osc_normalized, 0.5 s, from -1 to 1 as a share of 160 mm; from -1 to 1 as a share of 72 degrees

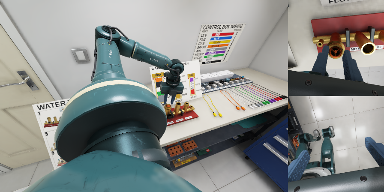R 309 -280 368, 0 0 -100, 0 -100 0, 110. L 338 454 142, -1 -1 -100, 94 -34 0, 28. Base. Head 71 38. Camera 58 82 533, 26 74 -62, 95 -33 0

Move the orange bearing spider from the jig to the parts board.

[0.000, 0.000, 0.000, 0.000, 0.000, 0.000, -1.00, -0.001, -0.001, -0.067, 0.000, 0.000, 0.000, 0.48, 0.000, 0.000, 0.000, 0.000, 0.000]
